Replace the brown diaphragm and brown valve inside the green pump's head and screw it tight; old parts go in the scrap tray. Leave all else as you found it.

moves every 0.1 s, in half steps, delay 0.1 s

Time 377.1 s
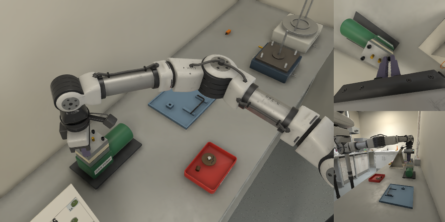C548 R447680373500600500517500401009e533631400

R500498500500570500500
R500498500501604502500e501496502
R500498500501618502500
R500498500501620502500e500488500
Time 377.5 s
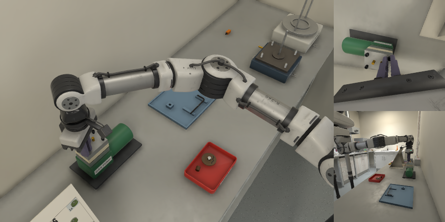C548 R447680373500600500467500405009e533632400

R499498498500620500500
R499498498502620499500
R499498498502620499500e500492497
R499498498503620500500
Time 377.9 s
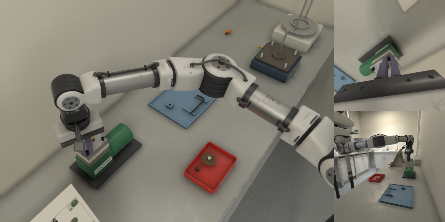C548 R448680374500600500408500461009e533631400

R499498498501620502500
R497498500501620502500e499492498
R497498500501620502500
R497498500503620500500
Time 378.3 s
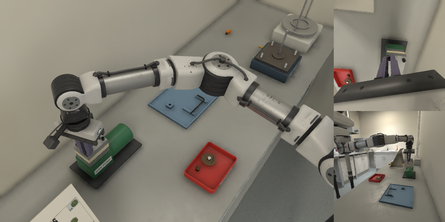C548 R448680374500600500409500542009e534629400

R497498500501620502500e503492500
R497498500501620502500
R497498500501620502500e502488499
R497498500501620502500
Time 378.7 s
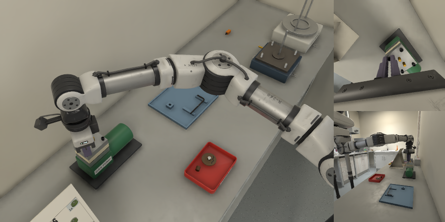C548 R448680373500600500470500595009e534628400

R497498500501620502500e502488499
R497498500501620502500
R497498500503620500500e499488496
R497498500503620500500
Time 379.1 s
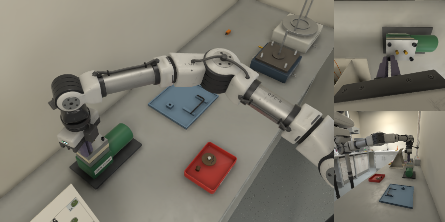C548 R448680373500600500550500587009e534626399

R497498500501620502500e502488499
R497498500501620502500
R498498501501620502500e500484497
R498498501501620502500
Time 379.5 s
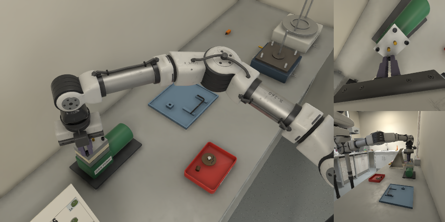C548 R448680373500600500598500521009e534625399

R498498501501620502500
R498498501503620500500e498486494
R498498501503620500500
R498498501501596502500
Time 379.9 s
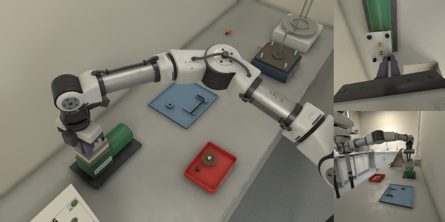C548 R448680373500600500582500442009e534623398

R498498501501552502500
hold
hold
hold
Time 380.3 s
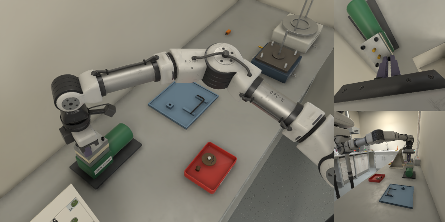C548 R447680373500600500558500418009e534622398

R498498501500500500510
R498498501500500500506
hold
hold
R500500500500472500500e502494499
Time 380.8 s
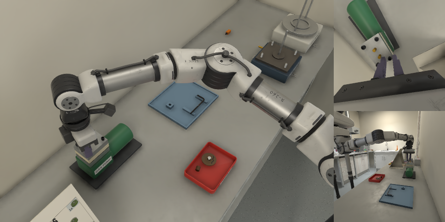C548 R447680374500600500558500418019e534622398

R500500500500424500500
R500500497498386501500
R502502499497374500500e498514504
R501502502499372498500
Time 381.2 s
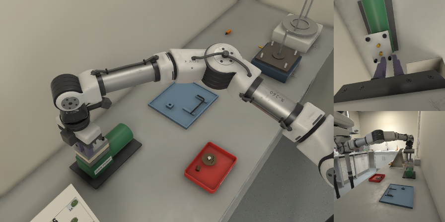C548 R447680373500600500587500451015e534623398

R500500500500372500500e498508501
R499500498498370501500
R500500500498370501500e500508503
R500502500499372498500
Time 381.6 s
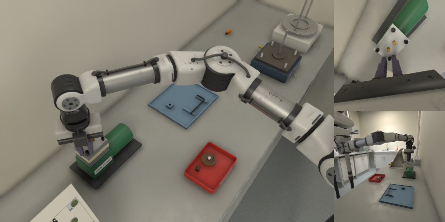C548 R447680373500600500593500536015e534625399

R500500500500372500500e497508500
R500500500500372500500
R501500502498370501500e501508504
R500500500499370498500
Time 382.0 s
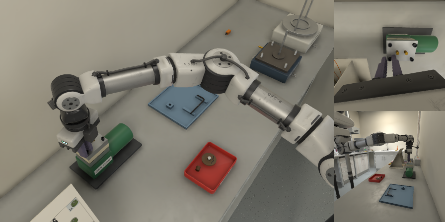C548 R447680373500600500530500595015e534627399

R499500498499370498500e497502497
R499500498500372500500
R500500500498372501500
R501500502497372500500e498510501
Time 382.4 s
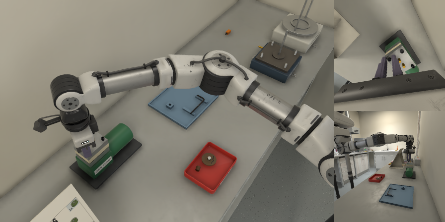C548 R447680373500600500444500583015e534628399

R500500500499370498500
R500500500500370500500e499500498
R502500499498372501500
R501500502498372501500e500504503
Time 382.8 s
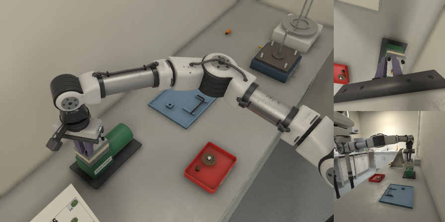C548 R447680373500600500400500508015e533630399

R500500500498372501500
R499500498500370500500e499502498
R500500500500370500500
R500500500500370500500e499498498
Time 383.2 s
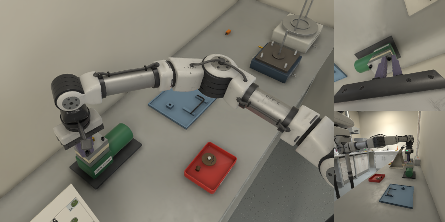C548 R447680373500600500431500428015e533631400

R500500500497372500500
R500500500497398500500
R500500500500446500500
R500500500500484500500
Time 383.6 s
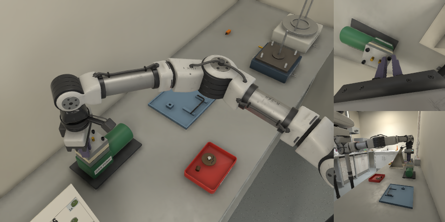C548 R447680373500600500507500400015e533632400

R500500500
hold
R500500500500500500485
hold
hold
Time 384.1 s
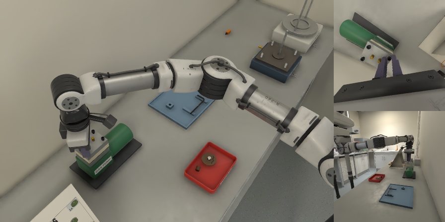C548 R447680373500600500515500401015e533632400

hold
hold
hold
R500500500500508500500
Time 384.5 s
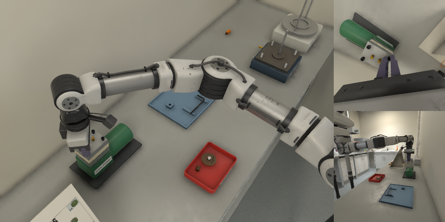C548 R447680373500600500515500401009e533632400

R500500500500550500500e500492500
R500500500500596500500
R500500500503622500500e499490498
R500500500503628500500
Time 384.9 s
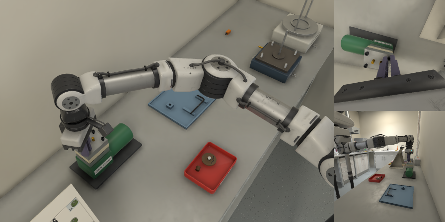C548 R447680373500600499472499404008e533632400

R500500500503628500500e499492498
R499500498500628500500
R499500498500630500500e499492498
R499500498500630500500
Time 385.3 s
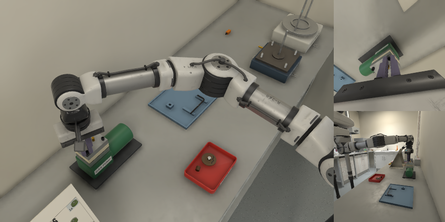C548 R447680374500600500408500461008e534631400

R499500498502628499500e500492497
R499500498502628499500
R499500498503628500500e502492499
R497500500501630502500
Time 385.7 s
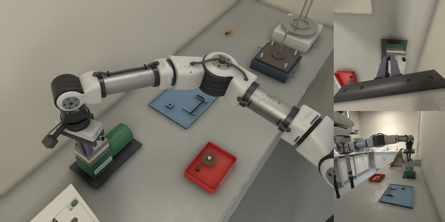C548 R448680374500600500412500548008e534629400

R497500500501630502500e503490500
R497500500501630502500
R497500500501628502500e499490498
R497500500501628502500
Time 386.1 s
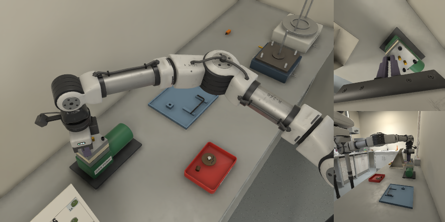C548 R448680373500600500482500598008e534628400

R497500500501628502500e502486499
R497500500501630502500
R497500500503630500500e499488496
R496500501503630500500
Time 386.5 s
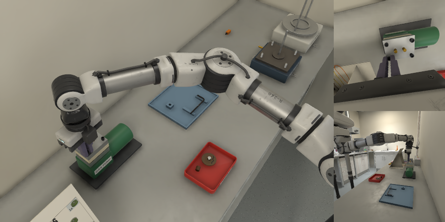C548 R448680373500600500566500576008e534626399

R496500501503628500500e502488496
R497500503501628502500
R498500501501628502500e502486499
R498500501501630502500
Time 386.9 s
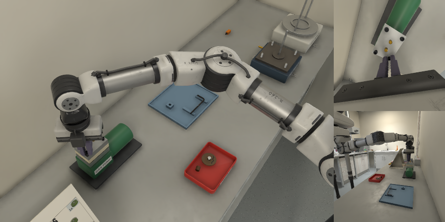C548 R448680373500600500600500497008e534624399

R498500501503630500500e502484496
R498500501503622500500
R498500501501580502500
hold
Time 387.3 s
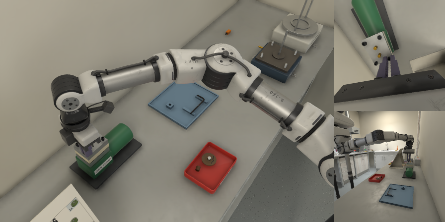C548 R447680373500600500563500422008e534622398

R498500501500506500500
hold
hold
hold
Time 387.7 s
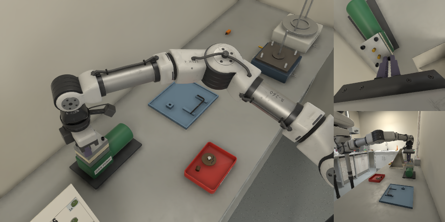C548 R447680373500600500558500418008e534622398

R498500501500498500510
R498500501500498500506
hold
hold
R500500500500474500500e503496500
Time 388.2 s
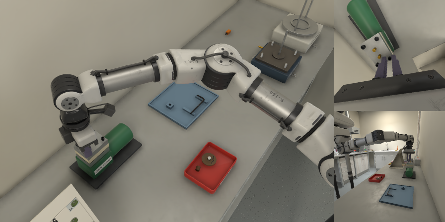C548 R447680373500600500558500419014e534622398

R502500499500426500500
R500500500498388501500e500506503
R500500500498374501500
R500500500498372501500
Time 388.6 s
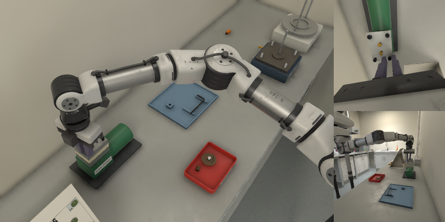C548 R447680373500600500592500460014e534623398

R502500499499370498500e498512501
R500500500499370498500
R500500500500370500500e497508500
R500502500498372501500
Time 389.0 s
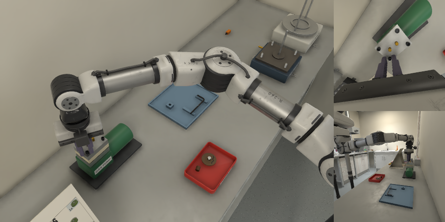C548 R447680373500600500588500547014e534625399

R500500500498372501500e503504503
R500500500499372498500
R500500500500370500500
R500500500500370500500e497506500
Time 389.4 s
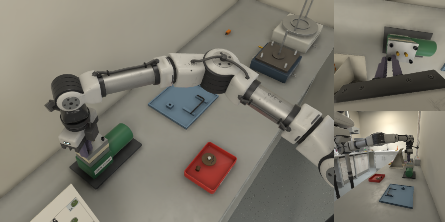C548 R447680373500600500519500598014e534627399

R500500500498372501500
R500500500500372500500e500502500
R500502500499372498500
R500500500499370498500e499504498
